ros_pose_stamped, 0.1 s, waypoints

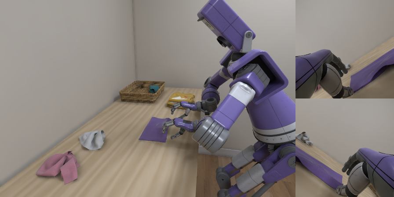R 409 -111 849, 67 5 -74, 74 5 67, 38, tips 15 21 124, 21 73 125, 4 73 125, -12 73 122. L 413 133 847, 68 -1 -74, -74 -1 -68, 37, tips 15 -21 125, 21 -73 125, 4 -73 125, -13 -73 122. Base. Camera 264 1041 1333, 26 -92 -30, -96 -27 -3
right_pose: {position: {x: 0.4087, y: -0.1107, z: 0.8489}, orientation: {x: 0.637, y: 0.681, z: 0.265, w: 0.247}}
right_gripper: {position: 0.0376}
right_thumb: {thumb_x: 0.0149, thumb_y: 0.0208, thumb_z: 0.1243}
right_index: {index_x: 0.0207, index_y: 0.0734, index_z: 0.1252}
right_middle: {middle_x: 0.0036, middle_y: 0.0735, middle_z: 0.1252}
right_ring: {ring_x: -0.0124, ring_y: 0.0734, ring_z: 0.1219}
left_pose: {position: {x: 0.4126, y: 0.1326, z: 0.8473}, orientation: {x: -0.659, y: 0.658, z: -0.263, w: 0.251}}
left_gripper: {position: 0.0371}
left_thumb: {thumb_x: 0.0149, thumb_y: -0.0210, thumb_z: 0.1247}
left_index: {index_x: 0.0210, index_y: -0.0731, index_z: 0.1254}
left_middle: {middle_x: 0.0041, middle_y: -0.0730, middle_z: 0.1255}
left_ring: {ring_x: -0.0128, ring_y: -0.0734, ring_z: 0.1218}
base: {forward: 0.0000, left: 0.0000, turn_left: 0.000}

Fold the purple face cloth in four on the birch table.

right_pose: {position: {x: 0.4217, y: -0.0950, z: 0.8774}, orientation: {x: 0.555, y: 0.781, z: 0.234, w: 0.165}}
right_gripper: {position: 0.0419}
right_thumb: {thumb_x: 0.0150, thumb_y: 0.0179, thumb_z: 0.1243}
right_index: {index_x: 0.0207, index_y: 0.0754, index_z: 0.1252}
right_middle: {middle_x: 0.0037, middle_y: 0.0754, middle_z: 0.1252}
right_ring: {ring_x: -0.0124, ring_y: 0.0760, ring_z: 0.1219}
left_pose: {position: {x: 0.4356, y: 0.1474, z: 0.8741}, orientation: {x: -0.685, y: 0.663, z: -0.240, w: 0.184}}
left_gripper: {position: 0.0448}
left_thumb: {thumb_x: 0.0150, thumb_y: -0.0163, thumb_z: 0.1246}
left_index: {index_x: 0.0210, index_y: -0.0766, index_z: 0.1253}
left_middle: {middle_x: 0.0041, middle_y: -0.0764, middle_z: 0.1254}
left_ring: {ring_x: -0.0128, ring_y: -0.0770, ring_z: 0.1218}
base: {forward: 0.0000, left: -0.0001, turn_left: 0.000}
